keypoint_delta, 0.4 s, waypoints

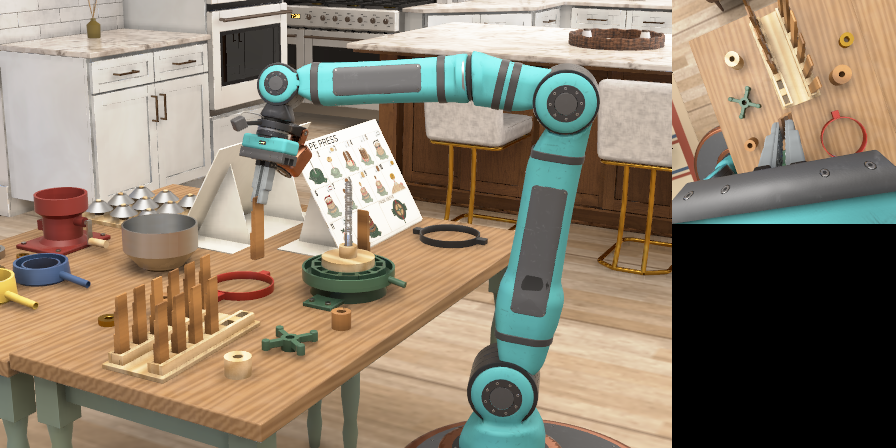R -150 538 2042, -20 95 -26, -79 0 62, 6. Camera 798, 0 28 96, 100 0 0

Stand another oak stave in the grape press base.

R607477611464500528488500533
